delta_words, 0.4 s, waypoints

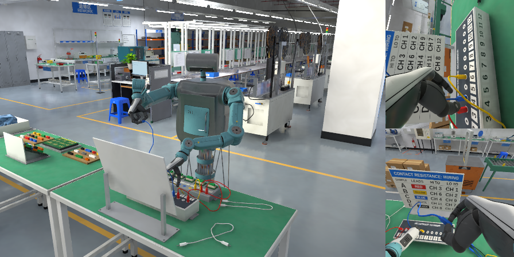R -257 431 1540, 54 81 -24, -74 31 -60, 1, tips 18 35 106, 19 56 108, 7 45 62. L -93 714 1399, 17 82 -54, 94 2 33, 15, tips 15 -26 124, 15 -68 125, 6 -43 74. Base. Camera 832, 0 28 96, 100 -1 0

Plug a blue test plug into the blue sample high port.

R right 0 close 1t500516491i504483485m500500500 L right 49 up 88 away 113 tipaway 6 cw 1 tipleft 3 open 1t500501500i500500500m500500501
